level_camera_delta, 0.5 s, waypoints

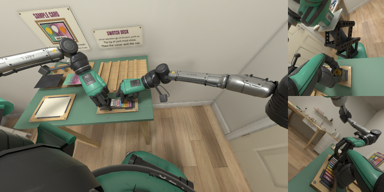R -124 409 255, -50 86 -8, -85 -51 -16, 0, tips 21 44 80, 17 48 124, 6 44 74, -10 40 66, -22 39 60. L -219 383 245, 0 100 1, -59 -1 81, 18, tips 16 -31 124, 24 -64 125, 6 -64 125, -10 -40 61, -21 -39 55. Base. Head 23 47. Camera 1244, -5 82 56, 100 7 0

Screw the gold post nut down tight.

R500503500500500500500t500500500i500498499m500500500r500500500l500499499 L501499500500639501484t499490498i500505499m500504499r500499496l500499497 B500500500
